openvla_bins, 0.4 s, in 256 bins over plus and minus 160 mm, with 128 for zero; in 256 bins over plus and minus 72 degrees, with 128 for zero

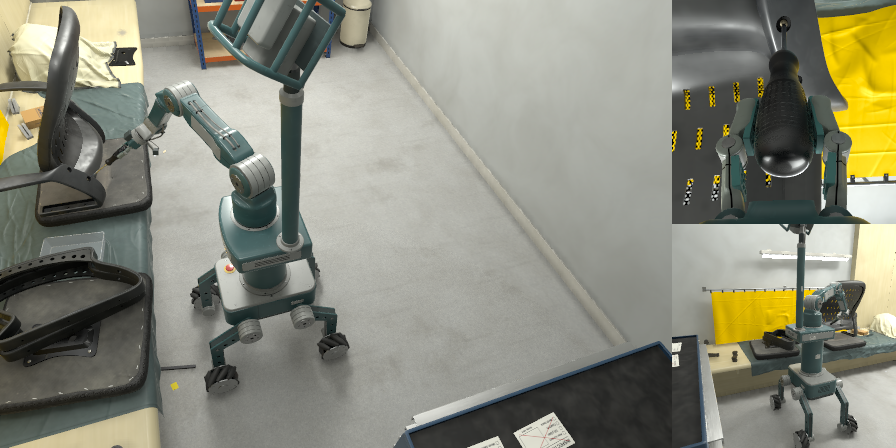R -875 -289 1785, -81 54 23, 31 72 -62, 31. Base. Camera 1569, 9 -65 -75

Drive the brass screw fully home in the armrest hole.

124 130 130 127 128 128 0 128 128 128
